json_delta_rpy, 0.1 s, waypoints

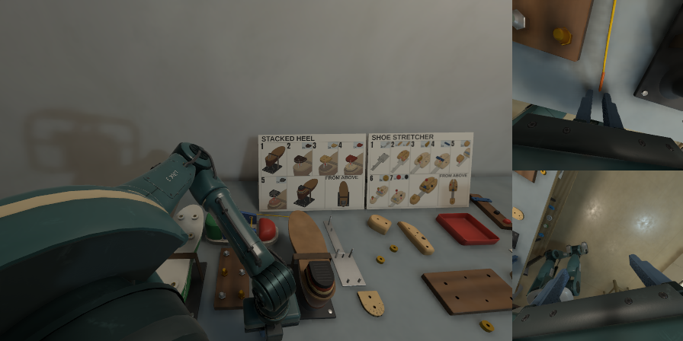R 268 -398 400, 0 0 -100, 0 -100 0, 110. L 245 160 15, 0 1 -100, 76 -65 0, 18. Base. Head 43 34. Camera 94 60 587, 60 56 -56, 68 -73 0

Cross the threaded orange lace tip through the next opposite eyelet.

{"right": {"position": {"x": 0.0, "y": 0.0, "z": -0.1}}, "left": {"position": {"x": 3.7, "y": 3.4, "z": 10.0}, "rotation": {"roll": -0.3, "pitch": 0.1, "yaw": -0.2}}, "base": {"forward": 0.2, "left": -0.5, "turn_left": 0.0}}
